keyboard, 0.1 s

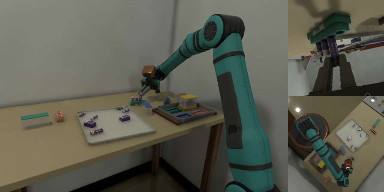R 5 298 1032, -51 42 -75, 82 0 -57, 13. Camera 367, 2 29 96, 100 -6 0

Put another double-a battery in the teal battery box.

> f4 x7
